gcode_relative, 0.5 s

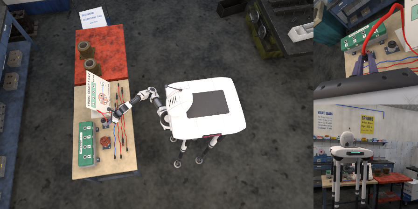R 741 -92 317, 71 16 -69, -3 -97 -26, 15. Base. Camera 352 579 2018, -2 -42 -91, -99 12 -3

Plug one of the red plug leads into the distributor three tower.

G91 G1 X39.3 Y77.7 Z-83.7 A-9.3 B0.1 C-1.4 S0.0
